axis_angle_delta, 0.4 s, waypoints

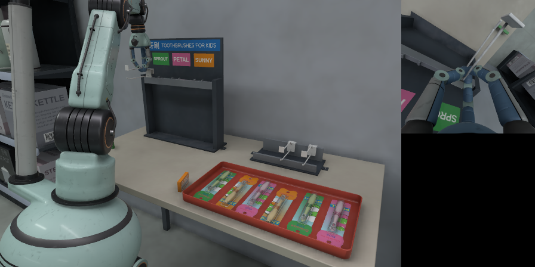R 467 287 349, 3 -1 -100, -3 100 -1, 0, tips 0 -7 146, 6 3 147, -6 3 147. Base. Camera -430 -619 493, 78 53 -34, 55 -83 -3

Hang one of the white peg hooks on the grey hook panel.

position: 2.3 -0.2 -1.1; thumb: 0.0 0.8 -0.5; index: -1.2 -0.7 -0.8; middle: 1.2 -0.7 -0.8
base: 0.0 0.0 0.0
